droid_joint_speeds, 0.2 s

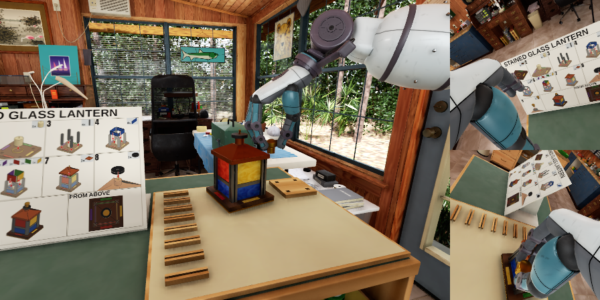R joints -20 107 71 104 116 -67 -21, 693 -371 192, 0 0 -100, 64 77 0, 19, tips 22 36 153, 34 75 155, 9 76 154. L joints 143 45 -69 104 78 -100 55, 739 171 348, 0 0 -100, -100 0 0, 119, tips 22 14 152, 30 -130 154, 6 -130 154. Torso joints 285. Base. Camera 319 20 311, 79 -55 -26, -57 -82 0

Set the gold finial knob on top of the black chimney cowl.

[-0.20, 0.44, 0.19, -0.70, 0.54, -0.30, -0.91, 0.97, 0.000, 0.000, 0.000, 0.000, 0.000, 0.000, 0.000, 0.000, 0.000, -0.01, 0.00, 0.00, 0.00, 0.00, 0.00, 0.00, 0.00, 0.000, 0.000, 0.000, 0.000, 0.000, 0.000, 0.000, 0.000, 0.000, 0.003, 0.000, 0.000, 0.00]
